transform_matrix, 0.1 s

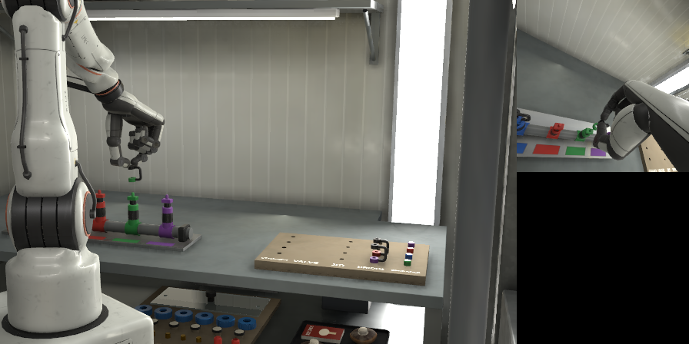R 444 339 176, 0 0 -100, 99 17 0, 0, tips 25 51 155, 26 80 157, 9 64 89, -14 61 79, -31 59 72. Base. Camera -445 -993 472, 69 70 -19, 71 -70 1
matrix: -0.172 0.985 0.000 0.444 0.985 0.172 -0.004 0.339 -0.004 -0.001 -1.000 0.176; gripper: 0.000; thumb: 0.025 0.051 0.155; index: 0.026 0.080 0.157; middle: 0.009 0.064 0.089; ring: -0.014 0.061 0.079; little: -0.031 0.059 0.072
base: 0.000 0.000 0.000

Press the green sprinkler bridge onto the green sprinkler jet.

matrix: -0.173 0.985 -0.002 0.444 0.985 0.173 -0.002 0.338 -0.002 -0.002 -1.000 0.176; thumb: 0.027 0.061 0.150; index: 0.028 0.071 0.153; little: -0.030 0.059 0.073
